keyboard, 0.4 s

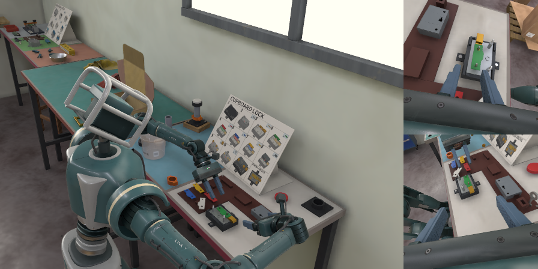R 209 868 1008, -37 50 78, 90 0 43, 89. L 80 947 1251, 43 68 -60, -81 0 -58, 36. Base. Camera 1024, 1 48 88, 100 -2 0

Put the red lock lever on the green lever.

L> a19 f13 w45 k1 l1
